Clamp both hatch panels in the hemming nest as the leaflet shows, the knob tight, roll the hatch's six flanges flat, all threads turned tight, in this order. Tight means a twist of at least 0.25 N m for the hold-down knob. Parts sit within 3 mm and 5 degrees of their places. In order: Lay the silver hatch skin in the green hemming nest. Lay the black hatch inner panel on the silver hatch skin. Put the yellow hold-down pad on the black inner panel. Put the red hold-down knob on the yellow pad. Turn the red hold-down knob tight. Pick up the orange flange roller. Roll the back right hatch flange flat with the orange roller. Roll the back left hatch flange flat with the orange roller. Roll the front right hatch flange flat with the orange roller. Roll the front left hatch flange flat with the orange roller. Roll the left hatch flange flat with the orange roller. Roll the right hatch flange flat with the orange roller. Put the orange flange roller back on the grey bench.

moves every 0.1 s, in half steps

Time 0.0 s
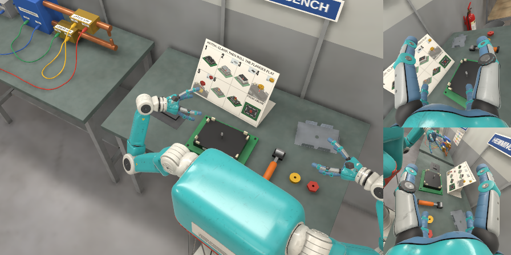C556 R611791412431522569572528563126t500427623i572500623m500572623r428500623e659834330 L491807486595525518526466410126t500573623i573500623m500427623r427500623e424855444

R500498500 L500498500
R500490498e503488493 L500490498
R500476498e505466485 L500476498e507484505
R498460498e506446482 L498460498e510470508
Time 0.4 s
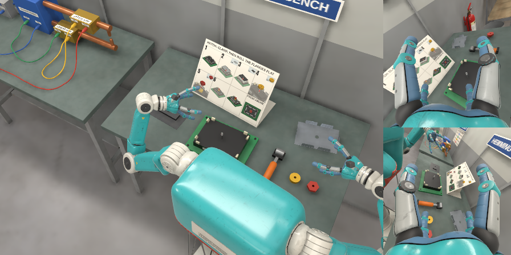C556 R611787412431522569572528563126t500427623i572500623m500572623r428500623e660830328 L491803486595525518526466410126t500573623i573500623m500427623r427500623e425854445

R498452498e505438485 L498450500e508462509
R500450500e505440487 L500450500e506458509
R500456500e503446487 L500456500e505462505
R500468500e499458486 L500468500e507470496
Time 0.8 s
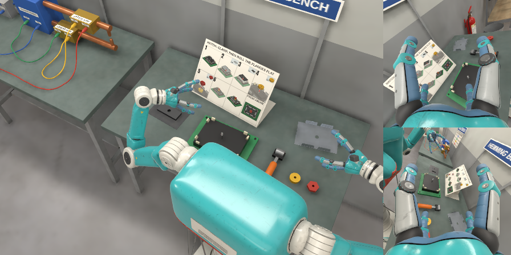C556 R611778412431522569572528563126t500427623i572500623m500572623r428500623e661817325 L491794486595525518526466410126t500573623i573500623m500427623r427500623e426845447

Re498478490 Le507488494
R500494498 L500494498
hold
hold
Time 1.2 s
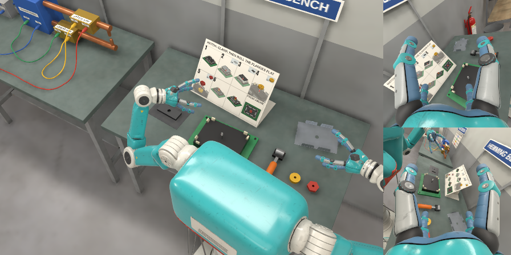C556 R611777412431522569572528563126t500427623i572500623m500572623r428500623e661815324 L491793486595525518526466410126t500573623i573500623m500427623r427500623e427844446

hold
Rt500499500i501500500m500501500r499500500
Rt500493497i507500497m500507497r493500497
Rt500482490i518500490m500518490r482500490
Rt500474481i527500481m500527481r473500481
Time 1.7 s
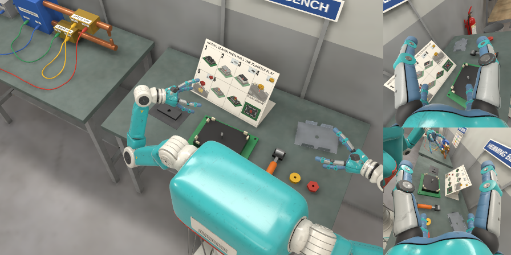C556 R611777412431522569572528563126t500416618i583500618m500583618r417500618e661815324 L491793486595525518526466410126t500573623i573500623m500427623r427500623e427843446

Rt500475479i526500478m500526478r474500478
hold
hold
hold
hold
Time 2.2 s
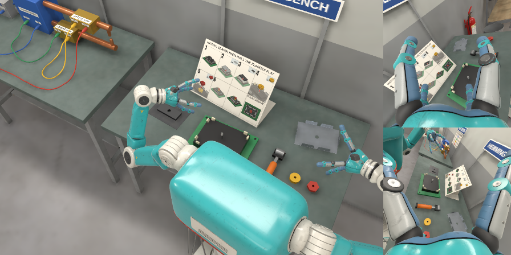C556 R611777412431522569572528563126t500396600i602500603m500602603r398500603e661815324 L491793486595525518526466410126t500573623i573500623m500427623r427500623e427843446

R505506495501498494500t500503503i499500501m500499501r501500501
R512518487503498485500t500512510i492500507m500492507r508500507
R524532477504498472500t500511509i492500507m500492507r508500507
R532546469506496460500t500506503i494500504m500494504r506500504
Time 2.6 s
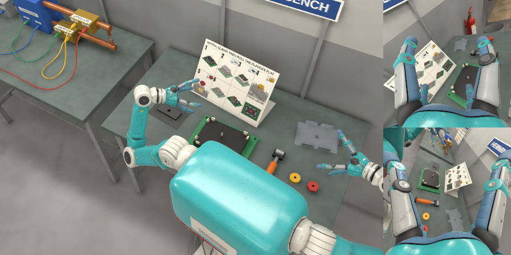C556 R613780410432526569574521564126t500406610i596500608m500596608r404500608e660816321 L491793486595525518526466410126t500573623i573500623m500427623r427500623e427843446

R543562460506490450500t500497495i499500499m500499499r501500499
R550574455506486441500t500498496i502500497m500502497r498500497
R553580452505484438500t500494495i511500490m500511490r489500490
R553582452505482436500t500505503i498500501m500498501r502500501
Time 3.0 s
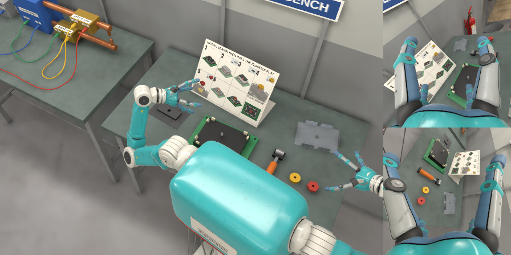C556 R625798400444551565568485571126t500407609i592500612m500592612r408500612e656818310 L491793486595525518526466410126t500573623i573500623m500427623r427500623e427843446

R551582450503478436500t500503503i507500494m500507494r493500494
R551582450501476436500t500501500i495500502m500495502r505500502
R553580452497472439500t500501500i502500497m500502497r498500497
R553580452495470440500t500501501i500500499m500500499r500500499
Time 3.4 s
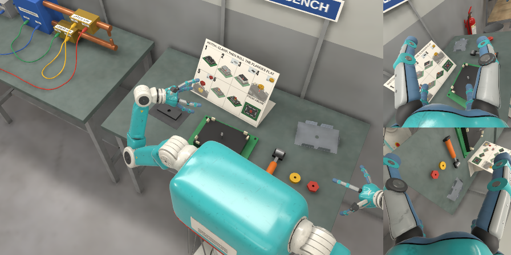C556 R637817389462573557540458581126t500408610i592500611m500592611r408500611e651820300 L491793486595525518526466410126t500573623i573500623m500427623r427500623e427843446

R551580452494470442500i498500501m500498501r502500501e473510461
R547578453492470444500t500507505i490500507m500490507r510500507e471510461
R542568458490470453500t500501500i497500502m500497502r503500502e476502466
R536554466490474461500t500499499i499500500m500499500r501500500e482500473
